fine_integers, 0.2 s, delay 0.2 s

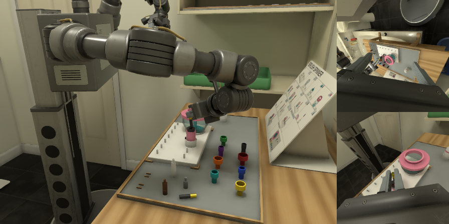R 469 -269 136, -49 73 -47, 83 56 0, 9. L 340 136 331, -6 -59 -80, 51 67 -53, 110. Base. Camera 420 -1072 440, -3 94 -35, 100 3 -2
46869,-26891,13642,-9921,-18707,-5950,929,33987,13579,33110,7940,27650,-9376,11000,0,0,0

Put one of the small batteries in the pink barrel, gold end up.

47084,-27208,13270,-9291,-17524,-6451,647,33983,13578,33110,7940,27650,-9377,11000,8,0,6
